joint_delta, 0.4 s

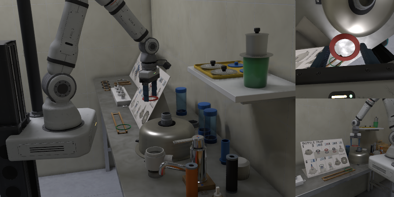R joints -25 14 127 0 39 52, 413 169 1006, -1 0 -100, -45 -89 1, 71. Torso joints 546. Base. Camera 387 -1383 1450, 1 96 -28, 100 -2 -5

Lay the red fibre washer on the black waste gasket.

R618539479495480438489 B500500500
